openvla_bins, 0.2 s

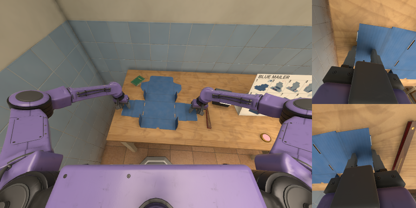R 283 55 779, -8 53 84, 99 11 3, 46. L -232 21 801, 8 54 83, 99 2 -11, 46. Base. Head 0 57. Camera 700, 0 -54 -84

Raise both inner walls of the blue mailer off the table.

128 127 126 128 128 128 123 128 127 126 128 128 128 122 128 128 128 128 128
